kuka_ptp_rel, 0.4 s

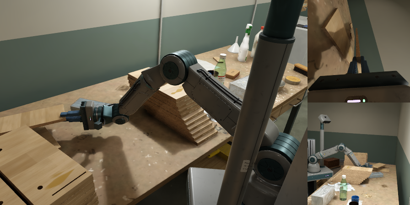R joints -54 59 6 85 -51 -58 113, 329 715 85, -16 99 -5, -1 5 100, 12. Torso joints 441. Camera -484 320 655, 86 4 -50, 7 -100 4

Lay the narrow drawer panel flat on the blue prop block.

PTP_REL {A1 0.72, A2 -2.41, A3 0.60, A4 1.55, A5 -0.24, A6 -0.02, A7 0.45}
GRIP(0.0)
